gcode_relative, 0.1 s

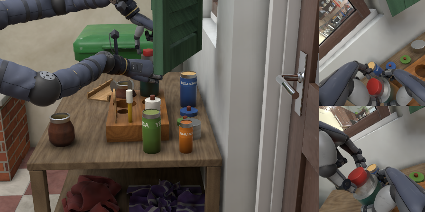R 656 242 881, 23 87 -44, 97 -26 0, 64, tips 15 7 124, 21 86 125, 4 86 125, -12 85 121, -27 82 109. L 657 242 953, -1 0 -100, -100 2 1, 52, tips 15 -13 124, 24 -80 126, 7 -80 125, -10 -41 64, -22 -40 58. Base. Camera 660 -1322 1321, 2 94 -35, 100 -3 -1

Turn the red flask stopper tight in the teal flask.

T1 G91 G1 X0.0 Y0.0 Z0.0 A0.0 B0.0 C0.0 S48.9
T2 G91 G1 X-0.3 Y0.9 Z0.0 A0.2 B0.0 C11.5 S52.3
T2 M100 (ring) 0.0 0.0 1.0
